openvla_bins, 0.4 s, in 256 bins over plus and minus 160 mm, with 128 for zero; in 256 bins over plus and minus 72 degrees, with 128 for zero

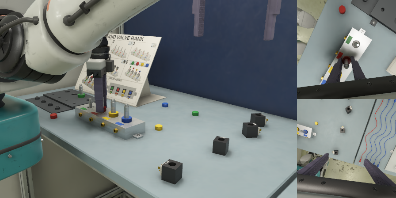R 159 -129 552, -1 96 28, 80 18 -58, 128. L -159 26 968, 0 96 28, 12 -28 95, 31. Base. Camera 339, 1 -96 -28

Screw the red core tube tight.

128 128 128 128 128 128 255 128 128 128 128 127 128 91 128 128 128
